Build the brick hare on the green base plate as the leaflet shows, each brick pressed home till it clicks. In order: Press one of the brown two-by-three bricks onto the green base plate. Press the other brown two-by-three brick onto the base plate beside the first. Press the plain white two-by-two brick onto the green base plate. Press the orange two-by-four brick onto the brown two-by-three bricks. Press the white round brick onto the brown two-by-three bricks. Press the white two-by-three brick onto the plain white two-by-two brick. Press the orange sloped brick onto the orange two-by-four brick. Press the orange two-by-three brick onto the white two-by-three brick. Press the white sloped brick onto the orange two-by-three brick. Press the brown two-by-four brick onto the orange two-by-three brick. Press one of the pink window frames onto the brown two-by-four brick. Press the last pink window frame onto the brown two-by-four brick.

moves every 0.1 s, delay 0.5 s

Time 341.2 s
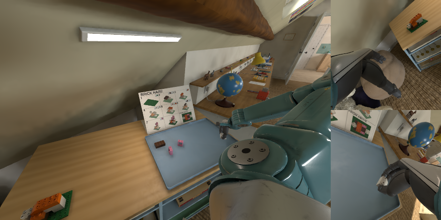C530 R584620378500600500527500596025t515527624i524568625m506567625e602521308 L377593184500600500563500422096t515512623i521394624m504394625e433575116 E445530

R433498493500493500500
R433498492500493501500
R433497489500492501500
R434497487500492501500
R435498484500493500500
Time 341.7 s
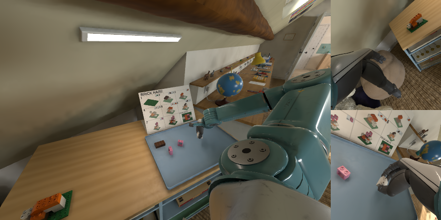C530 R549619378500600500514500599025t515527624i524568625m506567625e596529320 L377593184500600500562500422096t515512623i521394624m504394625e433575116 E445530

R435498482500493500500
R436498479500492500500
R437498477500492501500
R438498474500492501500e446522514
R439498471500493500500
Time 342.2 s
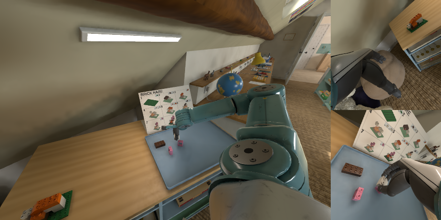C530 R514617373499600500500500600025t515527624i524568625m506567625e582543335 L377593184500600500563500422096t515512623i521394624m504394625e433575116 E445530

R440497468501493500500
R442497466500492501500
R443497464500492501500
R444498462500493500500e441510491
R445498460500493500500e441506487
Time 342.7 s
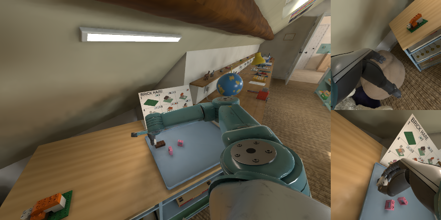C530 R481616361499600500487500599025t515527624i524568625m506567625e557557346 L377593184500600500563500422096t515512623i521394624m504394625e433575116 E445530

R447498459500493501500e444505483
R448498457500493501500e446505479
R448497456500492501500e447503474
R449498455500492500500e449501470
R450499455500493501500e452500466
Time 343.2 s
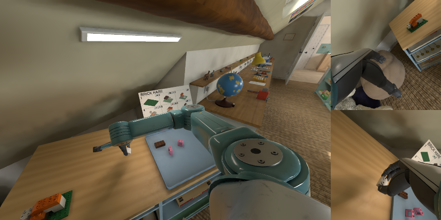C530 R450615343499600500474500597025t515527624i524568625m506567625e526566345 L377593184500600500563500422096t515512623i521394624m504394625e433575116 E445530

R452500455500493501500e455499463
R454501456500493501500e459498461
R462505463500494501500e468499465
R472510473500496501500
R485512486
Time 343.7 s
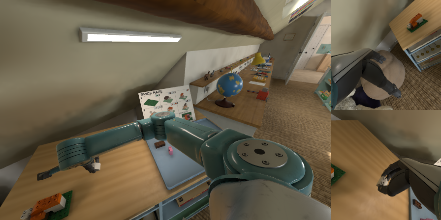C530 R423614321499600500462500592025t515527624i524568625m506567625e498568333 L377594184500600500563500422096t515512623i521394624m504394625e433576116 E445530

R494510495
R499506499
R500502500500500500500
hold
hold
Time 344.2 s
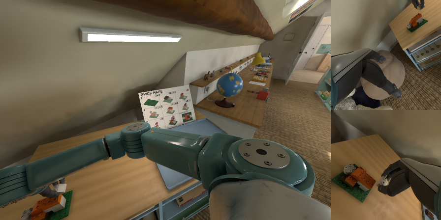C530 R402616301499600500452499588025t515527624i524568625m506567625e479567315 L377594184500600500563500422096t515512623i521394624m504394625e433575116 E445530

hold
R500503500
R500505500501501499500
R500506500
R500504500
R500503500
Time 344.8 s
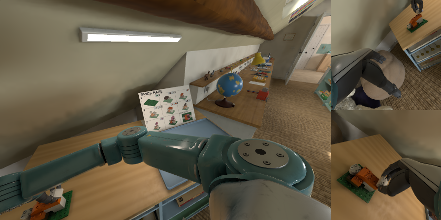C530 R400619299499600500452500588025t515527624i524568625m506567625e478568313 L377594184500600500563500422096t515512623i521394624m504394625e433576116 E445530

hold
hold
Rt502531488i497483495m500484494
hold
hold
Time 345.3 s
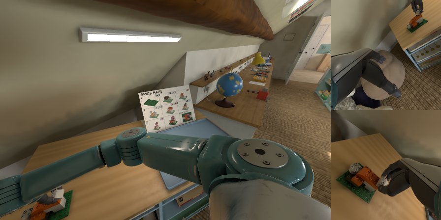C530 R400620300499600501453499588025t515527624i524568625m506567625e478569312 L377594184500600500563500422096t515512623i521394624m504394625e433576116 E445530

R500502500
R500504500
R500506500
R500507500
R500506500
R500507500
hold
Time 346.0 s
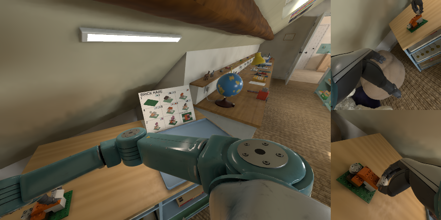C530 R400621300499600501453499588025t514527624i523568625m506567625e478569312 L377594184500600500563500422096t515512623i521394624m504394625e433576116 E445530

hold
R500505500
R500504500
R500503500
R500502500
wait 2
R500501500t501516496i499492498m500492498
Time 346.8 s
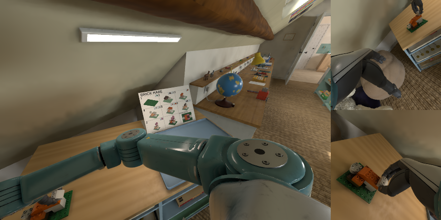C530 R400621300499600501453499588025t514527624i523568625m506567625e477570311 L377594184500600500563500422096t515512623i521394624m504394625e433576116 E445530

Rt500501500i500499500m500499500
R500500500t500499500i500501500m500501500
R501499500t500499500i500502500m500502500
R500492500t500499500i500502500m500502500
R500483500t500498500i500502500m500502500
R500477500t500490500i500508500m500508500
R500478500t501486500i500513500m500513500
R500486500t501484500i500517500m500516500
R500495500i501511500m500510500
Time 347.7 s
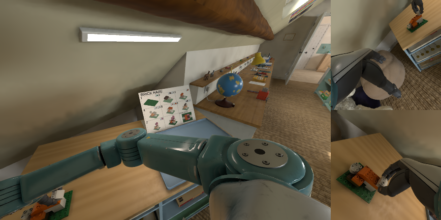C530 R400621299500600501453499588030t514525624i523570625m507570626e478570311 L377594184500600500563500422096t515512623i521394624m504394625e433576116 E445530

Ri501504500
hold
Rm500501500
R503500503500499500500t500495500i500504500m500505500e503497506
R510500509500496500500t500494500i500506500m500506500
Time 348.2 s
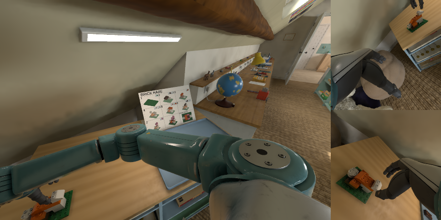C530 R400612299499600501453499588061t515510624i523586625m507585626e477566313 L377594184500600500562500422096t515512623i521394624m504394625e433576116 E445530

R522500519500490500500
R535501530500484500500
R545501538500479500500e556499553
R550501541500477499500e566495551
R551503541500476499500e572494544
R551505542499476499500e576493535
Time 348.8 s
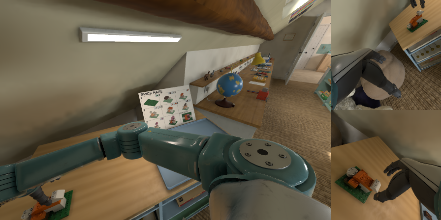C530 R402612301499600501451499587074t515503624i524591626m507591626e479565316 L377594184500600500562500422096t515512623i521394624m504394625e433576116 E445530

R551506543499477499500e577489526
R551506543499477500500e576486517
R552507543500477500500e572485508
R552507543500476499500e565482502
R550506543500476499500
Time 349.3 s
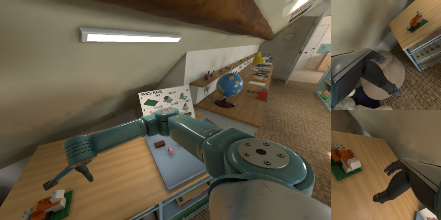C530 R424612319499600501423499564078t515500624i524593625m507593626e508565340 L377594184500600500562500422096t515512623i521394624m504394625e433576116 E445530

R549507542500477500500
R548507541500478500500
R549507541500477499500
R548506540500477499500
R548507540500476500500
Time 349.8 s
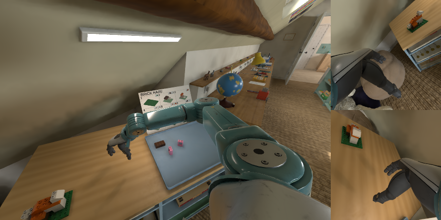C530 R451616341500600500403500526078t515500624i524593625m507593626e546557348 L377593184500600500562500422096t515512623i521394624m504394625e433576116 E445530

R545508537500478501500
R536511530500482501500
R524514520500487500500
R512513510
R504510503501497499500
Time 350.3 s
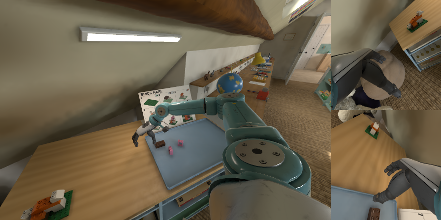C530 R477619363501600500401501486078t515500624i524593625m507593626e564552344 L377593184500600500562500422096t515512623i521394624m504394625e433575116 E445530

R501505500
hold
hold
hold
R500506500t500501500
